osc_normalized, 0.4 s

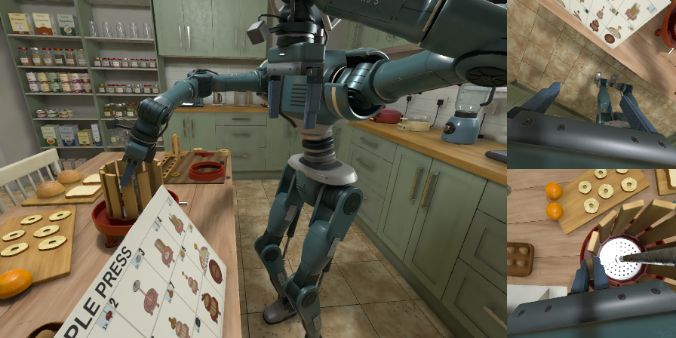R 641 -22 211, 45 -9 -89, -19 -98 0, 10. L 328 307 420, 0 0 -100, 0 -100 0, 110. Base. Camera 599 700 490, -42 -84 -35, -90 44 2

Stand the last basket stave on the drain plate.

[0.000, -0.001, 0.048, 0.000, 0.000, 0.000, 0.61, 0.000, 0.000, 0.000, 0.000, 0.000, 0.000, -1.00, 0.000, 0.000, 0.000]
